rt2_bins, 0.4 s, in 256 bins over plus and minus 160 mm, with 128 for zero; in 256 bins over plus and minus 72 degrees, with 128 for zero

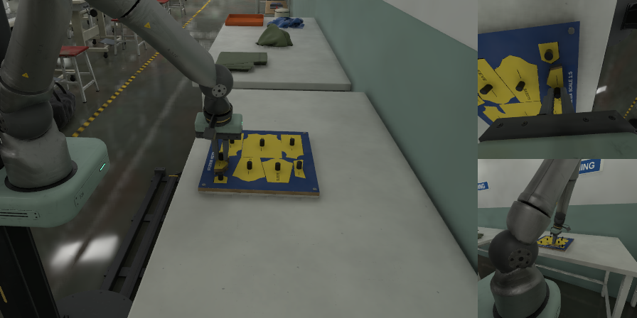R 477 98 51, 0 26 -97, -100 2 0, 12. Base. Camera 585 -787 541, -6 87 -49, 100 7 0

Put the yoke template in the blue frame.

0 129 127 124 128 128 128 255 128 128 128
